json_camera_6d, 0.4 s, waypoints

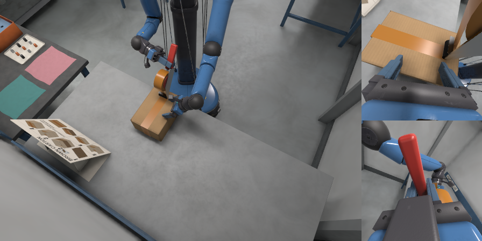R -51 -292 1190, 81 57 -17, -41 33 -85, 26. L -68 -70 1263, -64 9 77, 35 -85 39, 94. Base. Camera 1239, -5 -43 -90
{"right": {"position": [-0.051, -0.292, 1.190], "rotation": [0.424, -0.755, -0.501, -0.410, 0.333, -0.849], "gripper": 0.026}, "left": {"position": [-0.068, -0.070, 1.263], "rotation": [-0.688, -0.515, -0.511, 0.350, -0.853, 0.388], "gripper": 0.094}, "base": [0.000, 0.000, 0.000]}

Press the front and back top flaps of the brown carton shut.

{"right": {"position": [-0.050, -0.291, 1.190], "rotation": [0.409, -0.746, -0.526, -0.420, 0.358, -0.834], "gripper": 0.000}, "left": {"position": [-0.076, -0.054, 1.265], "rotation": [-0.696, -0.510, -0.505, 0.346, -0.855, 0.386], "gripper": 0.094}, "base": [-0.013, 0.007, 0.000]}
